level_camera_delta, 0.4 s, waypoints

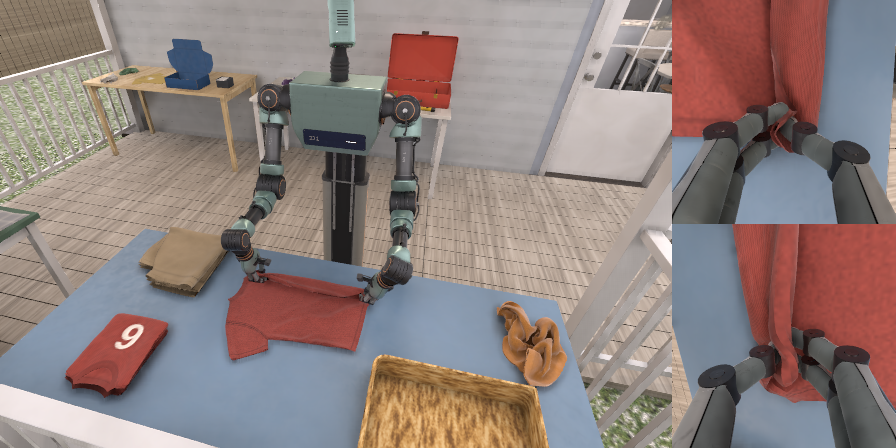R -264 946 956, 21 94 26, -22 31 -93, 0, tips 0 -5 146, 12 6 147, -12 5 147. L 112 947 865, -33 87 37, 21 -31 93, 0, tips 0 3 144, 12 -4 147, -12 -1 146. Base. Camera 1761, 1 59 81, 100 -1 0

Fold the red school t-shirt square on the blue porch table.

R499501496500500500500t500533476i500473484m500471483 L499500496500500500500t500471479i500527484m500525485 B500500500
